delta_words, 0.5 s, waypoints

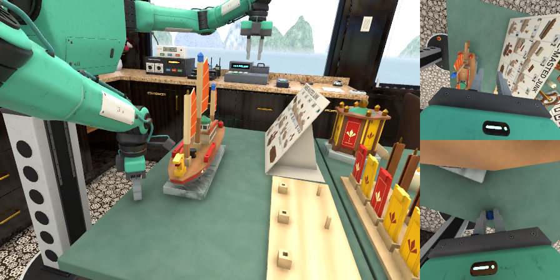R -182 385 562, 1 100 0, 31 -1 -95, 17. L 168 32 969, 0 100 0, 98 0 -22, 30. Base. Camera 1200, 2 36 93, 100 -4 0

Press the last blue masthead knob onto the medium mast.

R right 20 up 174 away 7 tipaway 0 close 17 L right 0 tipaway 0 B500500500
